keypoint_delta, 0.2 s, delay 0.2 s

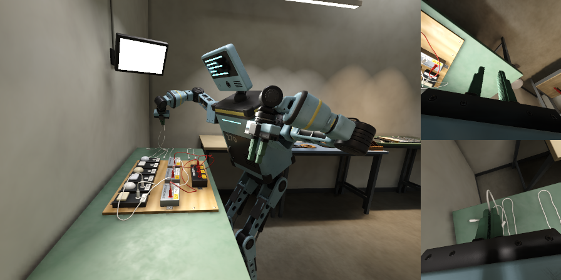R -362 229 1607, -6 80 60, 100 1 9, 2. L 161 199 668, -17 98 -11, 54 0 -84, 27. Base. Camera 443, 1 21 98, 100 -5 0

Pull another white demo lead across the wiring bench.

R583582524508513480499513479 L500500500 B500500500
